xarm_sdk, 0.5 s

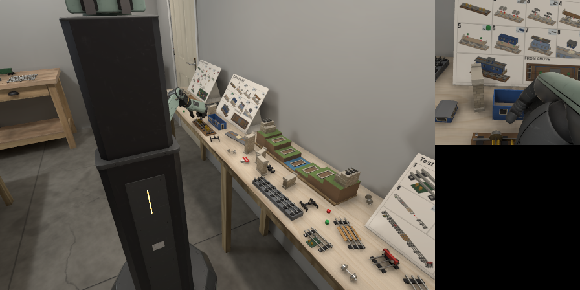R 554 -443 66, 48 -16 -86, -29 -96 1, 33, tips 20 20 149, 20 92 150, 8 52 90, -13 48 79. Base. Camera -869 32 692, 80 -34 -50, -40 -92 -1
arm.set_servo_cartesian([554.0, -443.4, 65.6, 179.0, -30.5, -16.1])
arm.set_gripper_position(245)
arm.move_thumb(19.6, 19.9, 148.6)
arm.move_index(19.5, 92.2, 149.7)
arm.move_middle(8.1, 52.2, 89.6)
arm.move_ring(-13.4, 48.3, 79.3)
base.move(0.0, 0.0, 0.0)

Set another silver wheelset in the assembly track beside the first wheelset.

arm.set_servo_cartesian([518.1, -433.7, 77.6, 179.1, -30.4, -16.2])
arm.move_thumb(19.7, 19.2, 148.6)
arm.move_index(19.5, 91.8, 149.8)
arm.move_middle(8.1, 52.0, 89.2)
arm.move_ring(-13.4, 48.2, 79.3)
